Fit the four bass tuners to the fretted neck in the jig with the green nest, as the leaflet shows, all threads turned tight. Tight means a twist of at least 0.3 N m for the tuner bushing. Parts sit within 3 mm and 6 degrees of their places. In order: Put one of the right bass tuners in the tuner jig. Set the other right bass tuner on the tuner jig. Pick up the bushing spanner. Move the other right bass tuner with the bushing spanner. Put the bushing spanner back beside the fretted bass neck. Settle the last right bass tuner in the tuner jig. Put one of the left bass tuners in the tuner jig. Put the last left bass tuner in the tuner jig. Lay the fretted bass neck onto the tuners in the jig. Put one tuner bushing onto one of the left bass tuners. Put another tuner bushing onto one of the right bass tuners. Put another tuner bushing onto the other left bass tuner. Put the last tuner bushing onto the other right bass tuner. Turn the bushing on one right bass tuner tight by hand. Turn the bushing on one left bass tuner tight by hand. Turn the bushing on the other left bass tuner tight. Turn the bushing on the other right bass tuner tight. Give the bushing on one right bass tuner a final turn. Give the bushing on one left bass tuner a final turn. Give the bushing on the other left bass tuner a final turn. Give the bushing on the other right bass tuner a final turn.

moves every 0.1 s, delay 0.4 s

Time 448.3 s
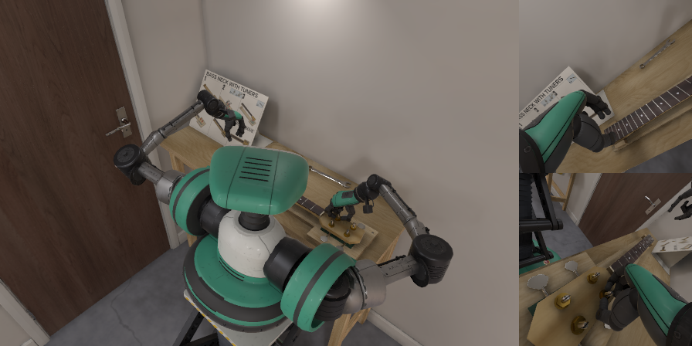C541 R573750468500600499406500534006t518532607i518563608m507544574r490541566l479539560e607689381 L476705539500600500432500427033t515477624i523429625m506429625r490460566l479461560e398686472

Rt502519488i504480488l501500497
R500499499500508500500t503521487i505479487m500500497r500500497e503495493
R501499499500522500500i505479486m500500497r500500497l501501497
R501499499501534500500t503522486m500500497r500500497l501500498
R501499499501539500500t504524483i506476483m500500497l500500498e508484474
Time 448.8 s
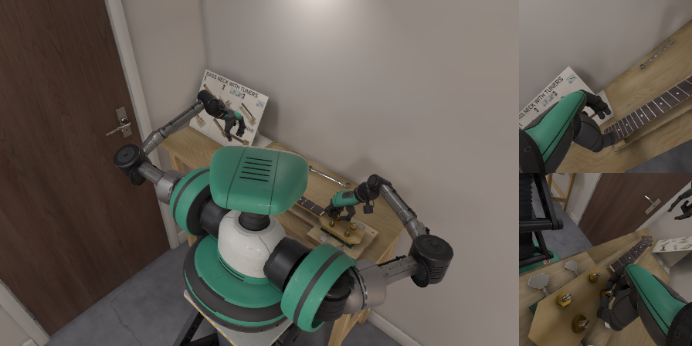C541 R573750467500600499406500534004t518534606i518562607m507544573r490541565l479539559e607689381 L476705539500600500432500427033t515477624i523429625m506429625r490460566l479461560e398686472

R501499499501535500500t505527480i506474480m500500497r500500497l500500498
R501499500501527501500t506529478i507472478m500500497l500500498
R501499500500520501500t506529477m500500497r500501497l500501498e501485493
R500499500500517500500m500500497l500501498
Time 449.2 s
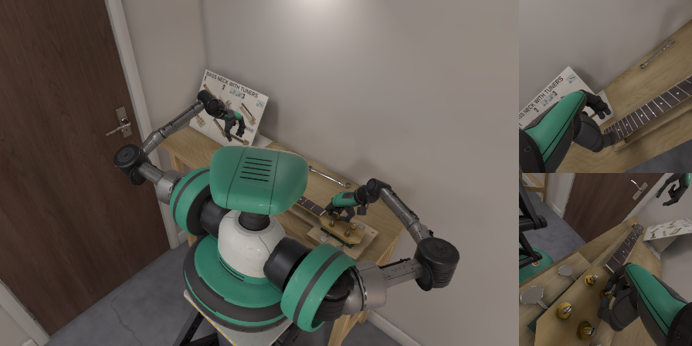C541 R573750467501600500422501562003t516535606i518562608m507544569r490541561l479540555e610685373 L476705539500600500432500427033t515477624i523429625m506429625r490460566l479461560e398686472

R500499500500517500500i507471477m500500497
R500499500500517500500r499501498l500501499
R501499500500517500500
R501499500500517500500
